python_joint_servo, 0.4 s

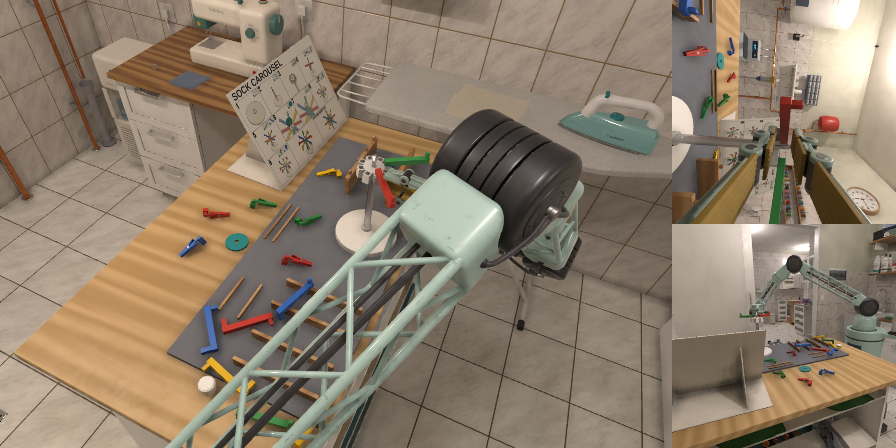R joints 37 56 86 75 104 129, 841 -207 1078, 29 96 4, 3 -5 100, 25. Torso joints 60. Base. Camera 70 -247 1726, 68 15 -72, 24 -97 3
arm.servo_j([0.641, 0.985, 1.500, 1.316, 1.812, 2.247])
arm.gripper.move(0.025)
torso.move(0.060)
base.move(0.000, 0.000, 0.000)

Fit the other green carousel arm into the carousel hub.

arm.servo_j([0.716, 0.995, 1.465, 1.249, 1.837, 2.227])
arm.gripper.move(0.029)
